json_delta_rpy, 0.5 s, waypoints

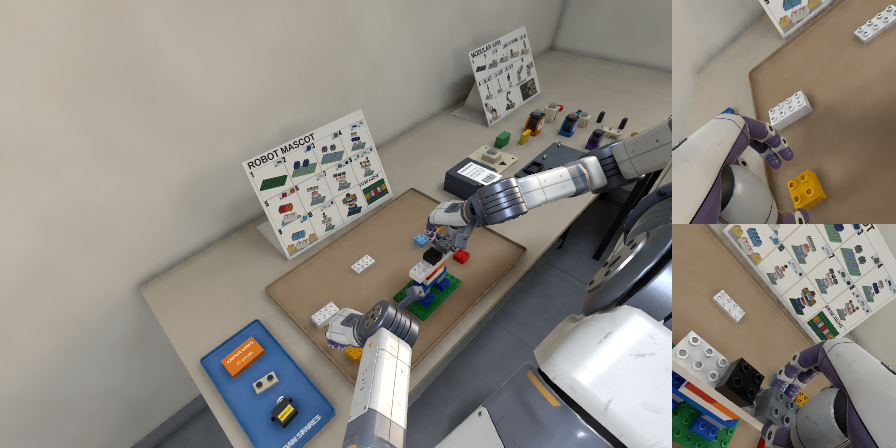R 426 -75 147, 1 -18 -98, 100 3 0, 29, tips 15 24 124, 24 68 125, 6 68 125, -10 43 56, -22 42 51. L 429 224 53, 0 0 -100, -100 -8 0, 48, tips 15 -15 124, 24 -78 125, 6 -78 125, -10 -40 66, -21 -39 59. Base. Camera 114 480 784, 58 -45 -68, -66 -74 -8

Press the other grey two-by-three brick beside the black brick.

{"right": {"position": {"x": 4.1, "y": -10.4, "z": 30.0}, "rotation": {"roll": 0.0, "pitch": 0.1, "yaw": -0.5}, "grip": 0.40, "thumb": {"thumb_x": -0.1, "thumb_y": -4.4, "thumb_z": -0.1}, "index": {"index_x": 0.0, "index_y": 5.6, "index_z": 0.0}, "middle": {"middle_x": 0.0, "middle_y": 5.6, "middle_z": 0.0}, "ring": {"ring_x": 0.1, "ring_y": -2.0, "ring_z": 6.9}, "little": {"little_x": 1.0, "little_y": -2.5, "little_z": 6.6}}, "left": {"position": {"x": -0.4, "y": 0.0, "z": -0.3}, "thumb": {"thumb_x": 0.0, "thumb_y": -0.1, "thumb_z": 0.0}, "index": {"index_x": 0.0, "index_y": 0.2, "index_z": 0.0}, "middle": {"middle_x": 0.0, "middle_y": 0.1, "middle_z": 0.0}, "ring": {"ring_x": 0.0, "ring_y": 0.0, "ring_z": 0.2}, "little": {"little_x": 0.3, "little_y": 0.0, "little_z": 0.0}}, "base": {"forward": 0.0, "left": -0.9, "turn_left": 0.0}}
